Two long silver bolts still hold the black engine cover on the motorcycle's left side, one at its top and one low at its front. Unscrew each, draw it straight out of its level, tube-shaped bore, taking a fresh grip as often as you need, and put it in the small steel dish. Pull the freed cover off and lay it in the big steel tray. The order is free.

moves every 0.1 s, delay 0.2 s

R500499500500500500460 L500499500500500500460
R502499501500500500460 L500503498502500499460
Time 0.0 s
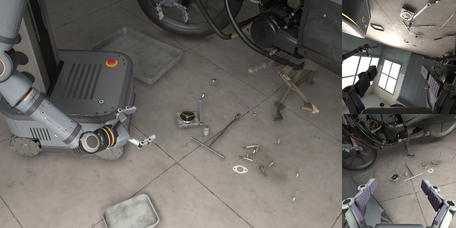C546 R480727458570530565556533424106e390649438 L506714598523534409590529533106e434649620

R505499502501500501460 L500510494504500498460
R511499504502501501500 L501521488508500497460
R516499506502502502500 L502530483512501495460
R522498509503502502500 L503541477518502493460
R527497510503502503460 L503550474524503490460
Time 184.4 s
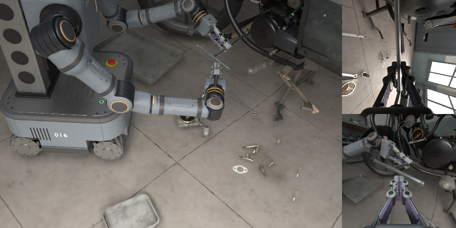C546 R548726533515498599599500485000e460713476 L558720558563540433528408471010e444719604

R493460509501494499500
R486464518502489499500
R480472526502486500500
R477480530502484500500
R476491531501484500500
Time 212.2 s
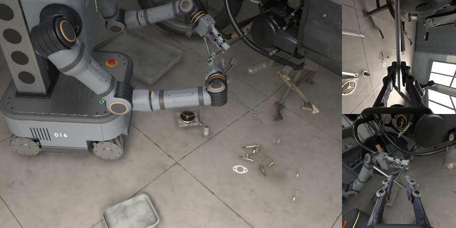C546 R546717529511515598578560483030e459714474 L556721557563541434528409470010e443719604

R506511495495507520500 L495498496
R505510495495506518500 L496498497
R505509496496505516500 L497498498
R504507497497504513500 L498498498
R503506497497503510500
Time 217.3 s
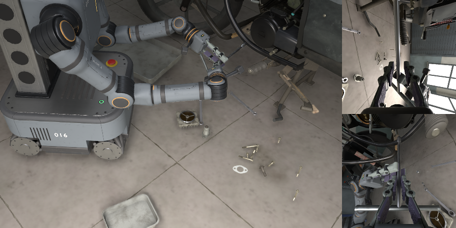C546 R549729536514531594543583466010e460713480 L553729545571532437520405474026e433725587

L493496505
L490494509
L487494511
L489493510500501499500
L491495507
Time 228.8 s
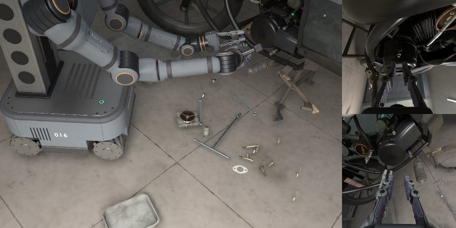C546 R572708532546538580539572443026e465688482 L576722580596473499475407528017e447702582

hold
hold
R499500499 L500499500
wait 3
L501498501
L503498501
L505498502
L506498503
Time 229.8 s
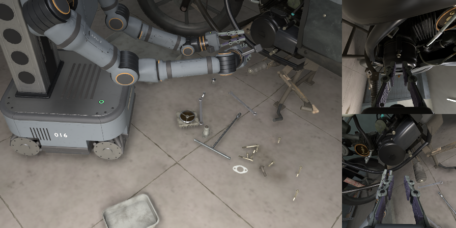C546 R572708532546538580539572443026e465689482 L576722580596473499474407527017e448702582

L508498504
L509497504
L509498504
L507498503
L505498503
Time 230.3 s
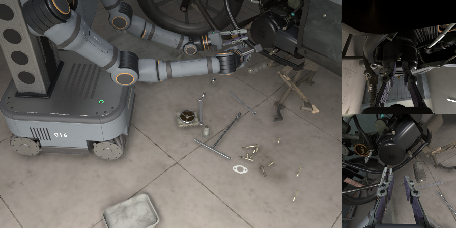C546 R572708532546538580539572443026e465689482 L579722582596473498474407528017e451701582

L503498502
L502498501
hold
hold
hold
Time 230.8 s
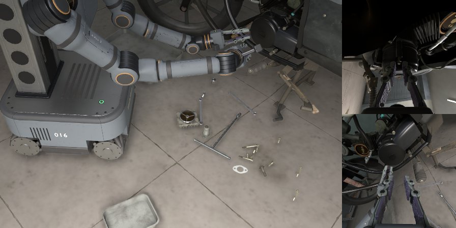C546 R572708532546538580539572443026e465689482 L581722583596473499474407527017e454700583

L499499500500500500483
hold
hold
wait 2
L500499499
hold
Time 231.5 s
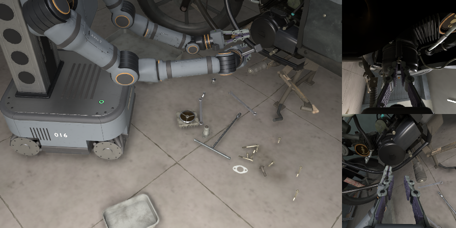C546 R572708532546538580539572443026e465689482 L581721583596473499474407527006e454700583

hold
L501497499500500500519
hold
hold
hold
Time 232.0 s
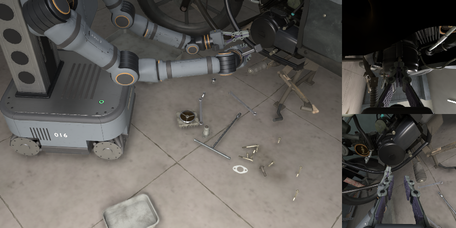C546 R572708532546538580539572443026e465689482 L581722583596473499475407527000e454700583

hold
L501496500
hold
hold
L499497499
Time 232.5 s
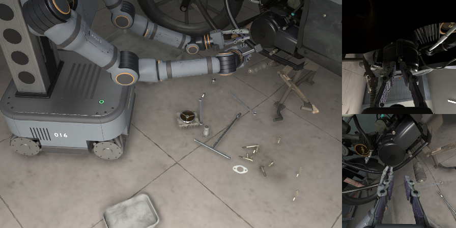C546 R572708532546538580539572443026e465689482 L581722583596473499475407528018e454700583

L498497498
hold
L499499498
hold
hold
hold
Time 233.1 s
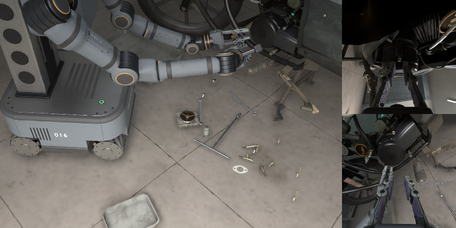C546 R572708532546538580539572443026e465689482 L581722582596473499475407528019e453700582

L501498502
L502497504
L504497505
L504497505
L504498504
L503499503
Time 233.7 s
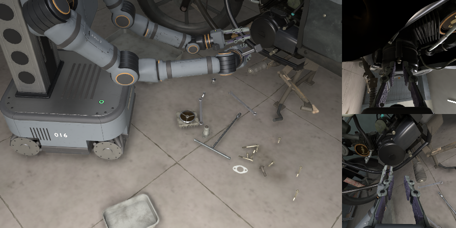C546 R572708532546538580539572443026e465689482 L582721584596473499475407527019e455700583

L502499502
L502498501
L501498501
hold
hold
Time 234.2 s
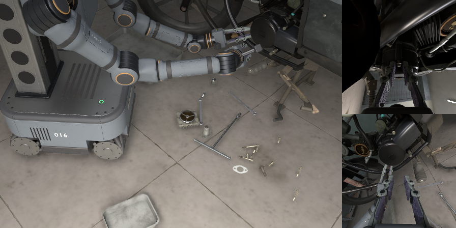C546 R572708532546538580539572443026e465689482 L583721585596473499475407528019e456699583

hold
L499499500500500500491
hold
hold
hold
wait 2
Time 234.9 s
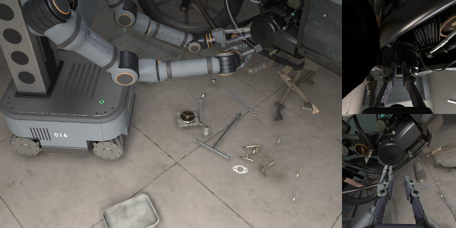C546 R572708532546538580539572443026e465689482 L583721585596473499475407528012e456699584

hold
hold
L499498499
hold
L498498498
hold
L497498497
L500498500500500500497
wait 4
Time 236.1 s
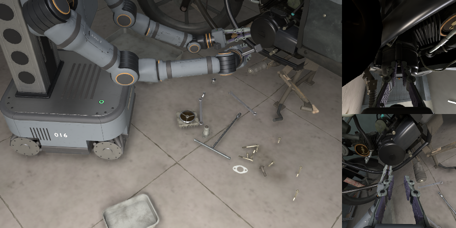C546 R572708532546538580539572443026e465689482 L583721585596474499475407528012e456699583

hold
L500499500500500499504
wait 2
L500500499501501499500
L500500498
L500501499
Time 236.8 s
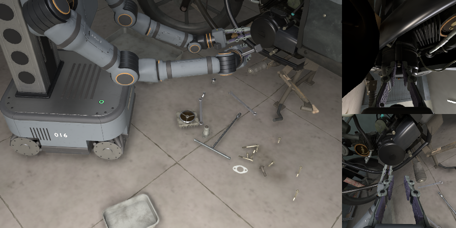C546 R572708532546538580539572443026e465689482 L583721585596473499474407528016e457699583

hold
L499501500
L498501501
L498501502
hold
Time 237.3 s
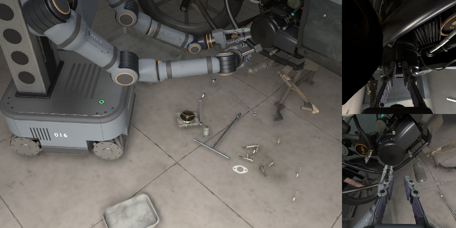C546 R572708532546538580539572443026e465689482 L583722584596472498474407527016e458698583

hold
L499500500
hold
hold
L498497501
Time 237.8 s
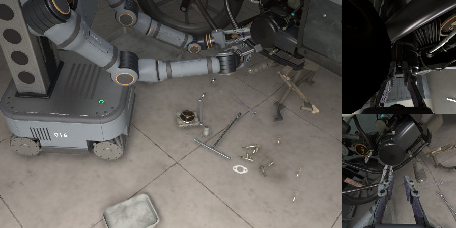C546 R572708532546538580539572443026e465689482 L583722585596472498473407527016e458698584

L498494502
L498493502
hold
L500496499
L501496498
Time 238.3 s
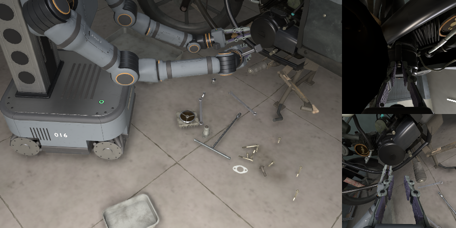C546 R572708532546538580539572443026e465689482 L583721585596472498474407527016e456699584

L502495497
L502496497
L502499497
L502502497
L502504497
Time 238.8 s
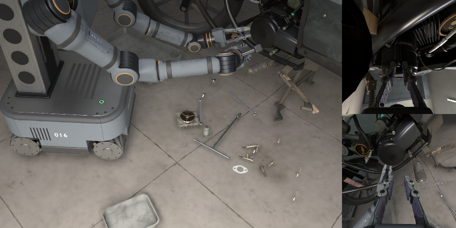C546 R572708532546538580539572443026e465689482 L583721585596473498474407527016e456699584

hold
L499501500
L497501502
L497502503
L496501503
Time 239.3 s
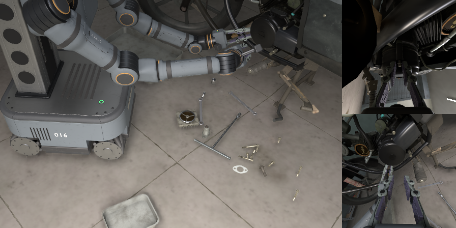C546 R572708532546538580539572443026e465689482 L584722584596472498473407527016e458698583

L497498503
L496495503
L497494502
hold
L501496499
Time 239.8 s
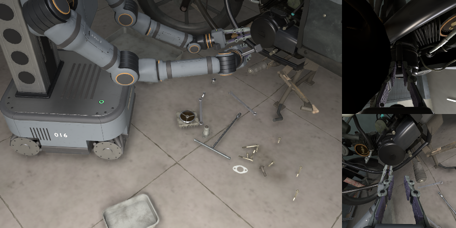C546 R572708532546538580539572443026e465689482 L583722585596472498474407527016e457699584

L502496498
L503495497
L502496497
hold
hold
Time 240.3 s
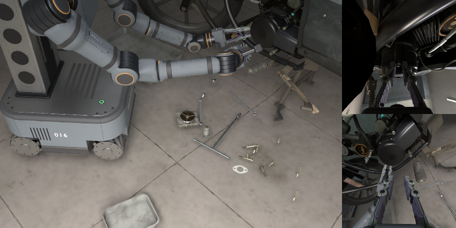C546 R572708532546538580539572443026e465689482 L583721585596473498474407527016e456699584

hold
hold
L501501499
L501503498
L501504498
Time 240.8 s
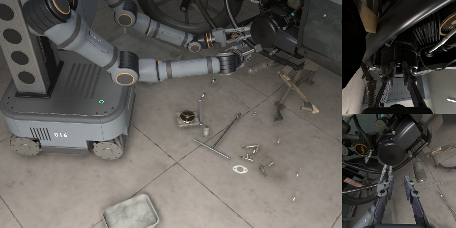C546 R572708532546538580539572443026e465689482 L583720584596473498474407527016e456699584

hold
L499501500
L498501501
L498501502
hold
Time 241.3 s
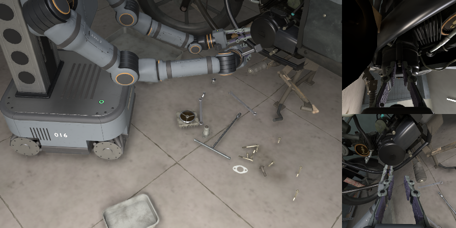C546 R572708532546538580539572443026e465689482 L584722584596472498473407527016e458698583

hold
hold
L499498500
L499497501500500500494
hold
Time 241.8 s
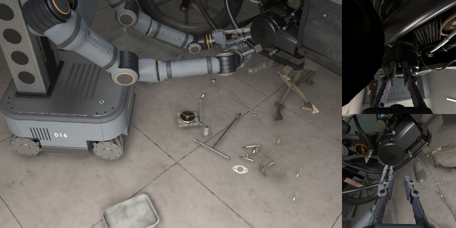C546 R572708532546538580539572443026e465689482 L583722584596472498474407527016e458698583

L499497500500500500500
hold
L499498500500500500497
hold
hold
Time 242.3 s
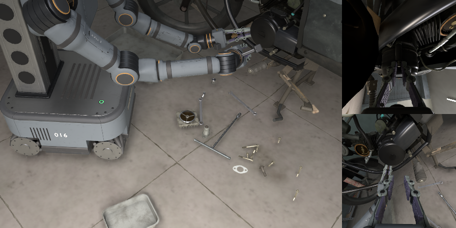C546 R572708532546538580539572443026e465689482 L583721585596472498474407527012e457698584

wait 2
L499499499
hold
L498499498
L497499498
L497499497
L496498497
L496498496
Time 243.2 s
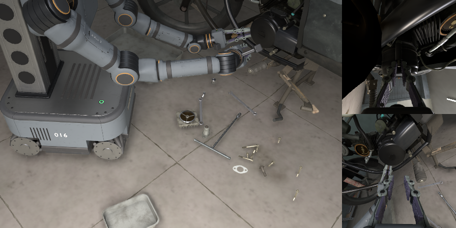C546 R572708532546538580539572443026e465689482 L583721584596472498474407527011e457699584

L496498496
L496499497
L497499497
hold
L499498499
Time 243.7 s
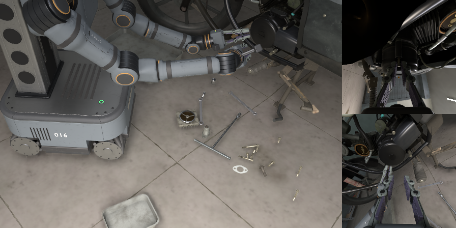C546 R572708532546538580539572443026e465689482 L581721583596472498474407527011e455700583

hold
hold
hold
L499498500500500500509
hold
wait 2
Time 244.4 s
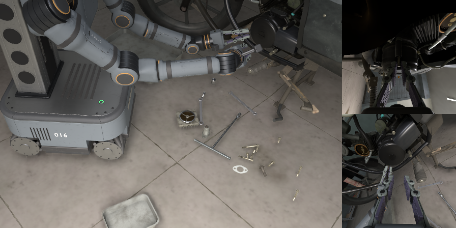C546 R572708532546538580539572443026e465689482 L581721583596472498474407527011e454700583

L501499500
L503499502
L504499503
L504499504
L503499503
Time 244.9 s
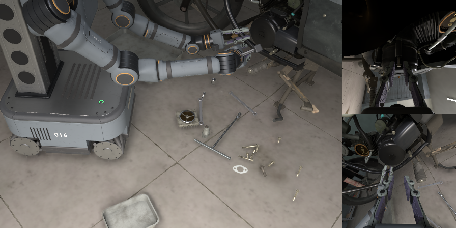C546 R572708532546538580539572443026e465689482 L581721583596472498474407527021e455699583

hold
hold
L500498500
L500498500500500500488
hold
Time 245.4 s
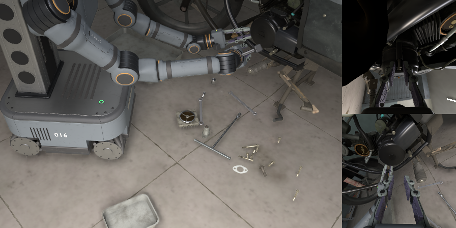C546 R572708532546538580539572443026e465689482 L583721584596472498474407527020e456699583

hold
hold
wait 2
L498498498500500500497
L496498497
L494498495
